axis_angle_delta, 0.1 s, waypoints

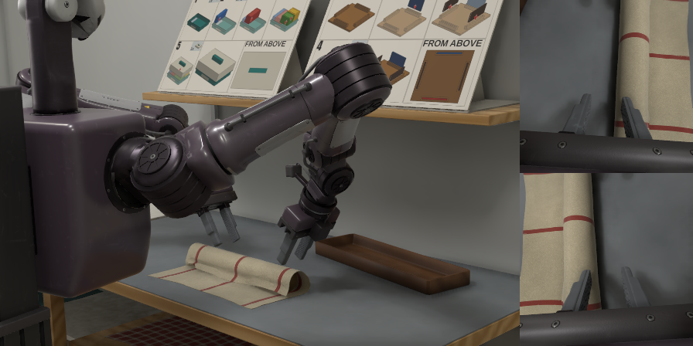R 480 -164 60, 11 52 -85, 98 -22 0, 38. L 524 34 60, -12 -52 -85, -98 22 0, 38. Base. Camera -882 -1075 521, 80 58 -18, 58 -81 -4

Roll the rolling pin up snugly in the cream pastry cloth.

right position: -2.9 0.6 -0.1; rotation: -0.34 -0.93 -0.15 0.9
left position: -3.0 0.6 -0.1; rotation: -0.27 -0.96 0.10 0.8
base: 0.0 0.0 0.0
